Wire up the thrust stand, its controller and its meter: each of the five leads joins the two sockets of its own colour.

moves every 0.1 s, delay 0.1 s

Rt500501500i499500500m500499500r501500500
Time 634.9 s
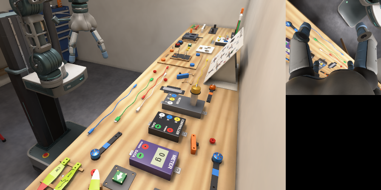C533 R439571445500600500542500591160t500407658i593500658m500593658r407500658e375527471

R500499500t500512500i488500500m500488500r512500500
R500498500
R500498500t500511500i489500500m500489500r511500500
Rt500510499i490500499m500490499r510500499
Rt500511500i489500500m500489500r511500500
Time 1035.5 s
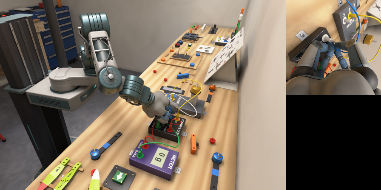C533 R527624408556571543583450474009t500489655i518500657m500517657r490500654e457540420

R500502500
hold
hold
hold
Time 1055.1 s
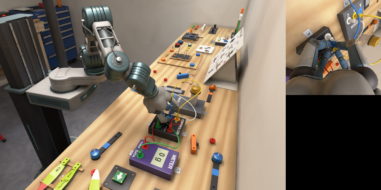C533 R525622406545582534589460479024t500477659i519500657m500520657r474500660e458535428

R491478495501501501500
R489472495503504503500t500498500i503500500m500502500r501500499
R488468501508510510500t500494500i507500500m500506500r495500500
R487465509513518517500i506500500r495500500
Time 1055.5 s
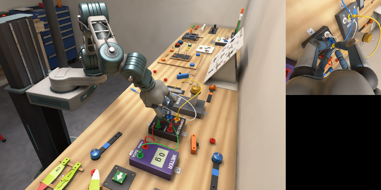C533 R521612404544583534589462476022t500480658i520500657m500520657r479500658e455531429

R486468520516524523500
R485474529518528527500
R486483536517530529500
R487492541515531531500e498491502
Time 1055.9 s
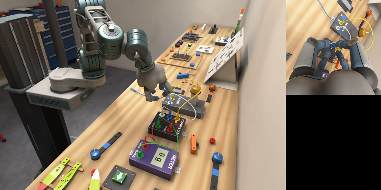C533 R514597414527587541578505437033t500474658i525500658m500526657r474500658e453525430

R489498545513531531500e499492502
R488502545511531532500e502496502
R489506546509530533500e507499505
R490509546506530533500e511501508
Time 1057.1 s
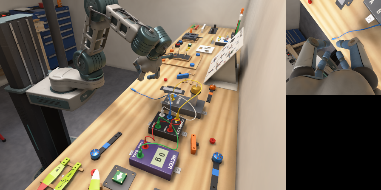C533 R502603457481582555452540422033t500474658i526500658m500526657r474500658e461525437

R498506503501497500500
R495514506502493501500
R490525512504488503500
R486533516506484504500
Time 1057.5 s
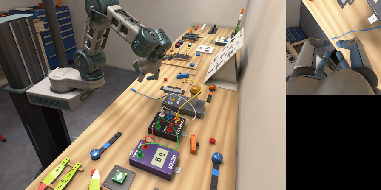C533 R500606459477580555455542421033t500474658i526500658m500526657r474500658e463525438

R485536517507482504500
R485535517507482504500
R489527513506486503500
R493517509504491501500
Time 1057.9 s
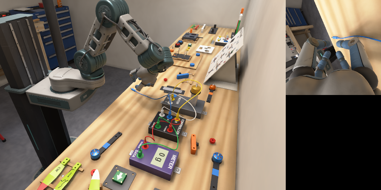C533 R493621466458572555473548416033t500474658i526500658m500526657r474500658e472531438

R496508504
R499502501500499500500
hold
hold
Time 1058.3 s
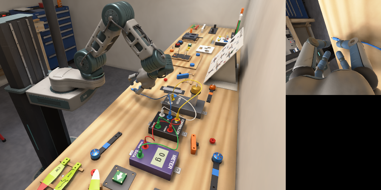C533 R491626468453570554480551416033t500474658i526500658m500526657r474500658e476533438

hold
hold
R497504505t500503499i497500499m500497499r504500499
R495508511500498500500t500506498i492500497m500492497r509500497
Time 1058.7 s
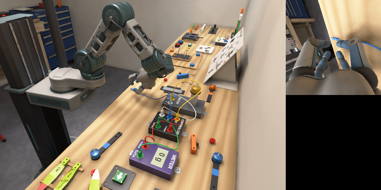C533 R491626469453570554480551416032t500474658i525500657m500526657r475500658e476533439

R492512517500497500500t500502499i497500499m500497499r503500499
R491514519500497500500t500504499i494500498m500494498r506500498
R491514515t500498501i503500502m500503502r496500501
R493512510500499500500
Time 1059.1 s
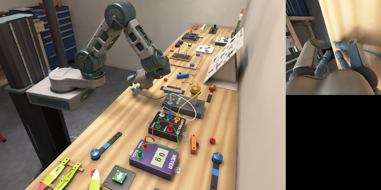C533 R488631475450569552483551416023t500478656i520500656m500520656r480500656e478533442

R495509505
R498506502t500504501i496500501m500497501r503500501
R499504501i495500500m500495500r503500501
R500504501t500505500i496500500r504500500
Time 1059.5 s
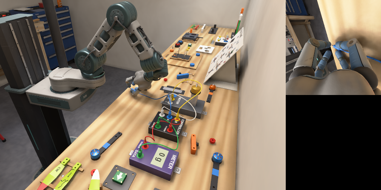C533 R486635477450569552483551416021t500479658i519500657m500519657r479500657e479534444

R500503500t500506499i496500500m500501500r505500500
Rt500502499i500500501m500501500r501500499
Rt500503498i496500498m500496498r505500498
Rt500504498i493500496m500492497r507500496
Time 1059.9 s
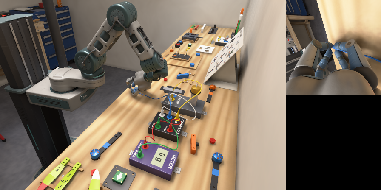C533 R486635477450569552484551416015t500484657i517500657m500518656r482500657e479534444

Rt500504498
hold
Ri493500497
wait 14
R500498500
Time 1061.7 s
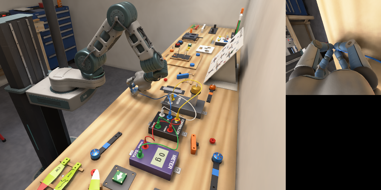C533 R486635477450570552484551416011t500487655i517500656m500517656r488500654e479534444

R501495500
R502490498499502500500
R503486494498505499500
R506486487495511497500
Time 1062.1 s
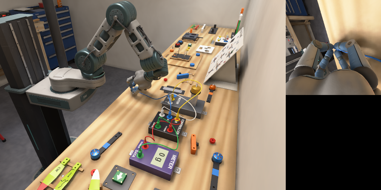C533 R487633477451570552483550415011t500487655i517500657m500517657r488500654e478533444

R510487481491518496500
R512488477490523495500
R513490476491525494500
R514491475492526493500
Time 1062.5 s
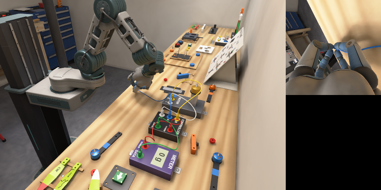C533 R491627470468578554464543417011t500487655i517500657m500517657r488500654e466526443

R514492475493527493500
R514493476495527493500
R515494476497527493500
R516495476498528493500
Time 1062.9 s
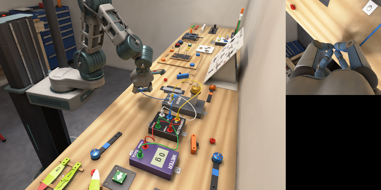C533 R499624458502586552435540436011t500487655i517500657m500517657r488500654e451520444

R516496477499528492500
R517496478501527492500
R519497480502527491500
R522498482504527491500
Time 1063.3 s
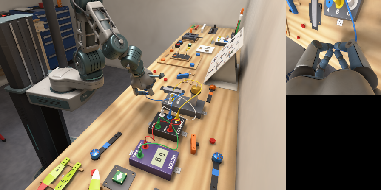C533 R506622449529584546420547463011t500487655i517500657m500517657r488500654e446519445

R523499484505526491500
R524500485506526491500e506503498
R524502488507524490500e511504499
R520504491506519492500e513506495
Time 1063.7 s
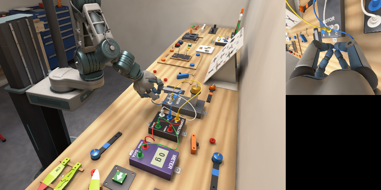C533 R517622441556576534419559500011t500487655i517500657m500517657r488500654e446519444

R514507493505513495500e511506491
R507509496503506497500e509506490
R502510499e507506493
R501507501t500499501i495500498m500495498r499500501
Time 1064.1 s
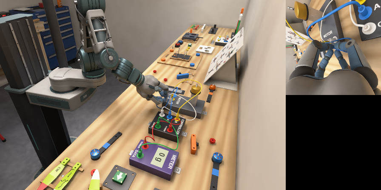C533 R523625437568568527427565521011t500487655i517500657m500517657r488500654e451523440

R500504500t500496502i499500500m500499500r496500503
R500502499t500494503i501500501m500501501r494500504
R500501499500500499500t500495502i501500501r494500503
R499503499502499497500i501500500e502506491
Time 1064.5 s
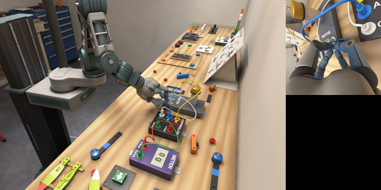C533 R524626437569568527427566520016t500483657i518500658m500518657r484500657e452523439

R499504499504499495500t500499500m500501500
R499504499504499495500
R499504498503499496500i501500500
Rm500502501
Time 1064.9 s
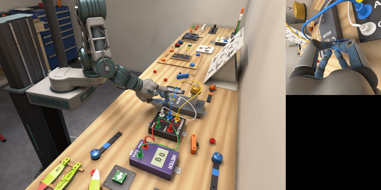C533 R523626437573561531432570523018t500481658i518500657m500518657r481500658e452527432

R500503500
R500502501
Ri499500500
Ri498500500
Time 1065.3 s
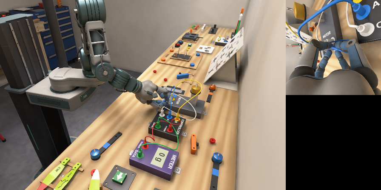C533 R523627437573560532432570523020t500481658i520500658m500520658r481500658e453527431

Rm500499500
Rt500505500i499500500r506500500e500502502
hold
Rt500505500
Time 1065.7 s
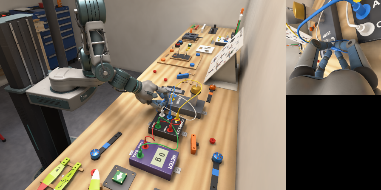C533 R523627437573560532432570523019t500482658i520500658m500520658r482500658e453527431

Rt500501499i494500498m500494498r503500498
Rt500503497i489500495m500490495r506500495
Rt500503497i488500495m500489495r506500495
R500499500500500499500t500501499i493500497m500493497r502500498e499502503
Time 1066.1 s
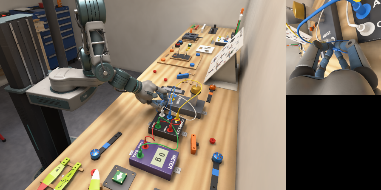C533 R523627437573560532432570523012t500487656i519500658m500518657r489500655e453528431

Ri492500496m500493496r501500499e499503504
Rt500501500i491500496m500491496r503500499
Rt500500499i492500496m500492496r502500499
R499498499t500501499i491500496m500491496r503500499e498500505
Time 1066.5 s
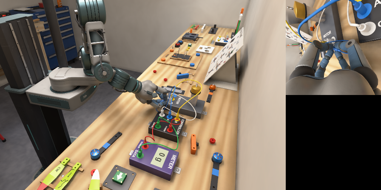C533 R523627437574560532433570523011t500487656i518500658m500518657r489500655e452528432

R498494499t500502499i490500495r503500498e496499509
R497490499499500500500e494496514
R496487499497500500500e492493521
R496486502490499501500e491489536
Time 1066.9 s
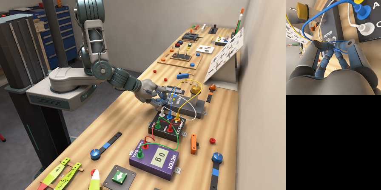C533 R522625437574560532433571523011t500488655i518500657m500518657r490500654e451527436

R498487509481498502500e490486555
R500489515475497503500t500502499i489500495m500490495r504500498e487487570
R501490517471496504500t500503498i488500494m500488494r505500497e483490575
R502490518469495506500t500504498i487500494m500487494r506500497e480492571
